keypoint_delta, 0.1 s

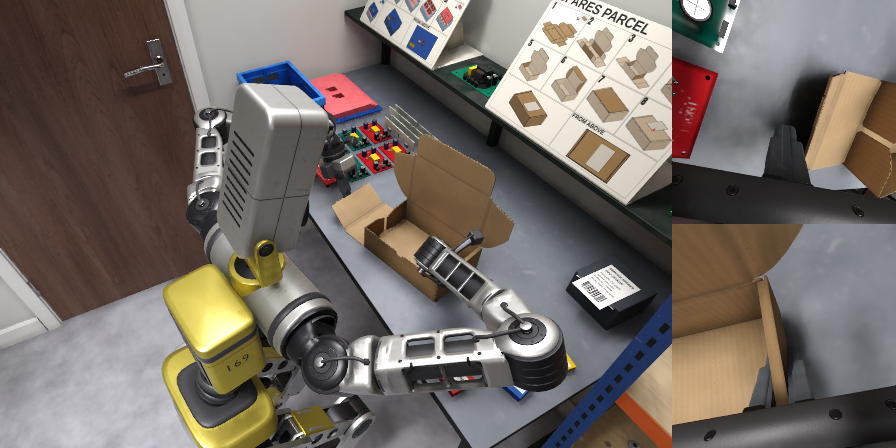R 265 848 657, 45 81 39, 66 1 -76, 9. L 9 851 937, 27 91 -32, 59 -42 -69, 0. Base. Camera 876, -2 71 70, 100 3 0

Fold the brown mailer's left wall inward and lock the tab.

R499509499508497499502497505 L501500499502498497497502504 B500500500
